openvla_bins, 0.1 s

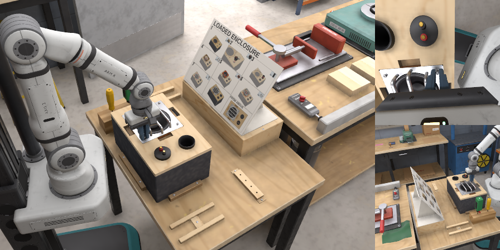R -153 37 1320, -3 71 70, -84 37 -40, 8. Base. Camera 1143, 2 -71 -70

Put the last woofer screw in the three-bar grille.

128 128 128 128 128 128 0 128 128 128
